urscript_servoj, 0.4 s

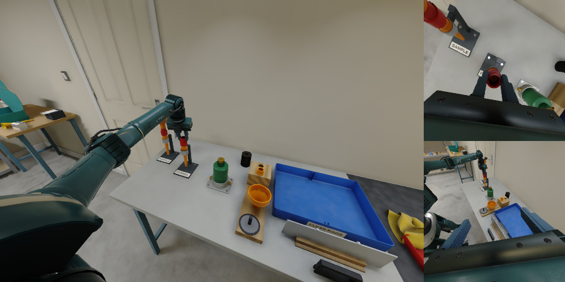R joints 85 97 -49 103 -35 81 -58, 356 -355 517, 40 78 -48, 91 -31 26, 110. L joints 72 44 -53 54 -121 87 22, 625 455 214, 26 9 -96, 32 -95 -1, 28. Torso joints 449. Base. Head 26 32. Camera 110 39 598, 76 37 -53, 44 -90 0
servoj([1.4897, 1.6865, -0.8466, 1.7957, -0.6026, 1.4173, -1.0131]) # right
rq_move(0) # right
servoj([1.2585, 0.7730, -0.9246, 0.9462, -2.1151, 1.5152, 0.3767]) # left
rq_move(190) # left
set_torso([0.449])
set_base([0.000, 0.000, 0.0000])
set_head([0.4532, 0.5590])

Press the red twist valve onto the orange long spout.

servoj([1.4890, 1.6878, -0.8479, 1.7968, -0.6021, 1.4159, -1.0146]) # right
servoj([1.2510, 0.7726, -0.9252, 0.9450, -2.1154, 1.5062, 0.3771]) # left
rq_move(255) # left
set_base([0.000, 0.000, 0.0001])
